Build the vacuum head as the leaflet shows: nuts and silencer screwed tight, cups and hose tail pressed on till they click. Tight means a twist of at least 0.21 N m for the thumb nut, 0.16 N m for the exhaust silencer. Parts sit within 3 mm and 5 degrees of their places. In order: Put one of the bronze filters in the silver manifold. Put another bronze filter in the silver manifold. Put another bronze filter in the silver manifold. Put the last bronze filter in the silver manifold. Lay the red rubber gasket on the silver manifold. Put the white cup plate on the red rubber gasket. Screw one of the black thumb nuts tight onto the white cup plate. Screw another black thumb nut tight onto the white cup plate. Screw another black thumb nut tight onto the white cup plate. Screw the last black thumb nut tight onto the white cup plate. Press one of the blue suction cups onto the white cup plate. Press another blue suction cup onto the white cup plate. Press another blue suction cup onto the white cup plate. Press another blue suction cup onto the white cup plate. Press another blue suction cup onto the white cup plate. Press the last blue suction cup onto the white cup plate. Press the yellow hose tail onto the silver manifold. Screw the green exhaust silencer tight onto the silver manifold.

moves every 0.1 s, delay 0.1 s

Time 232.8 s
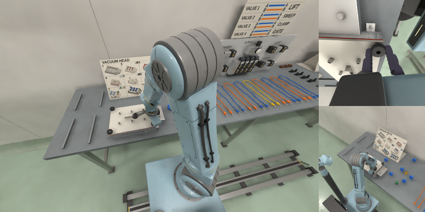C548 R492639338500600500537500407028e512523292

R506502501500554500500e488502493
R506502499500554500500e488503492
R506502498500551500500e490502492
R505502498500544500500
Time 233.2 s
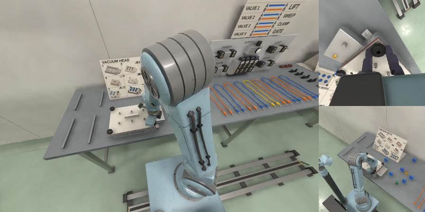C548 R495639338500600500459500409028e508524289

R503502498500531500500
R501502499500517500500
R500502500500506500500
R500502500
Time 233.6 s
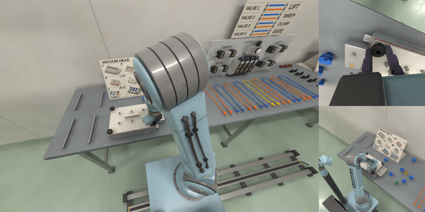C548 R496639337500600500428500431028e506524287

hold
R500502500500500500514
R500502500500500500511
hold
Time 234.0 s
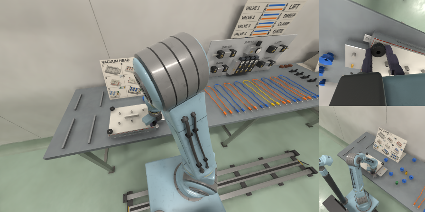C548 R496639337500600500427500431031e506524287

hold
R500500500500499500500
R500499502500492500500
R500499504500483500500
